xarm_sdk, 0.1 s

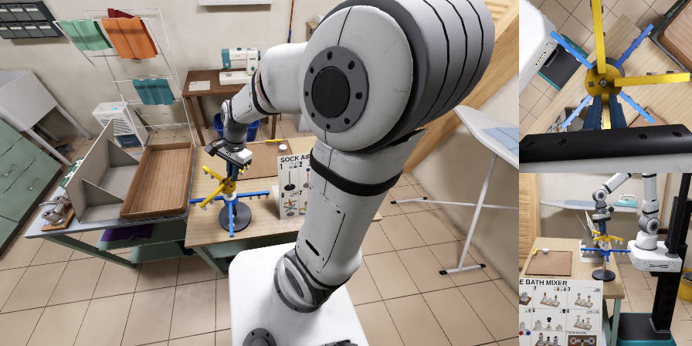R 381 173 277, -16 17 -97, 71 70 1, 11. Base. Head -9 51. Camera -2 137 756, 62 -10 -78, -16 -99 0
arm.set_servo_cartesian([381.4, 173.3, 276.6, 179.6, -13.8, 134.7])
arm.set_gripper_position(84)
base.move(0.0, 0.0, 0.0)
head.move(-9.0, 51.1)

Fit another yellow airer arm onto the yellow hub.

arm.set_servo_cartesian([381.3, 173.3, 273.2, 179.7, -13.5, 134.6])
arm.set_gripper_position(0)
base.move(-0.1, 0.0, 0.0)
head.move(-8.9, 51.0)
